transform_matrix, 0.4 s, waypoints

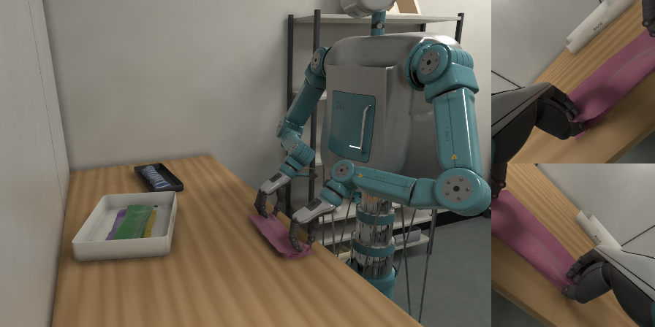R 334 -113 19, 7 -1 -100, 100 -3 7, 15, tips 15 33 124, 21 63 125, 4 63 125. L 344 114 21, 7 0 -100, -100 3 -7, 15, tips 15 -32 125, 21 -62 125, 4 -61 125. Base. Camera 832 919 532, -36 -89 -29, -93 38 -2
right matrix: 0.033 0.997 0.070 0.334 0.999 -0.033 -0.007 -0.113 -0.004 0.070 -0.998 0.019; gripper: 0.015; thumb: 0.015 0.033 0.124; index: 0.021 0.063 0.125; middle: 0.004 0.063 0.125
left matrix: -0.029 -0.997 0.072 0.344 -1.000 0.029 -0.001 0.114 -0.001 -0.072 -0.997 0.021; gripper: 0.015; thumb: 0.015 -0.032 0.125; index: 0.021 -0.062 0.125; middle: 0.004 -0.061 0.125
base: 0.000 0.000 0.000

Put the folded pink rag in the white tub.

right gripper: 0.000; thumb: 0.016 0.048 0.119; index: 0.020 0.054 0.122; middle: 0.004 0.058 0.123
left matrix: -0.029 -0.997 0.072 0.343 -1.000 0.029 -0.001 0.115 -0.001 -0.072 -0.997 0.020; gripper: 0.011; thumb: 0.015 -0.034 0.125; index: 0.021 -0.060 0.125; middle: 0.004 -0.060 0.125
